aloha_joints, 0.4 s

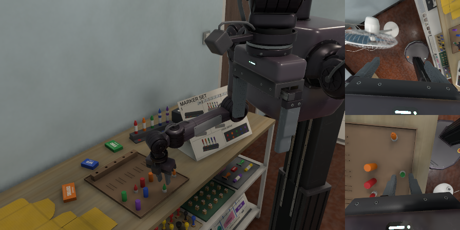R joints -7 7 -10 92 4 -95 146, 377 -234 868, -16 -13 -98, -64 77 0, 29. L joints -2 144 19 105 -84 55 119, 397 346 1416, 0 0 -100, 0 -100 0, 110. Torso joints 923. Base. Camera 670 701 1647, -30 -84 -44, -94 34 -1
[-0.034, 2.513, 0.325, 1.834, -1.463, 0.964, 2.074, 1.00, -0.114, 0.131, -0.168, 1.614, 0.070, -1.661, 2.551, 0.26, 0.923, 0.000, 0.000, 0.000]

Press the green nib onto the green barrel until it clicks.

[-0.034, 2.513, 0.325, 1.834, -1.464, 0.964, 2.074, 1.00, -0.102, 0.121, -0.172, 1.506, 0.078, -1.560, 2.538, 0.26, 0.923, 0.000, 0.000, 0.000]
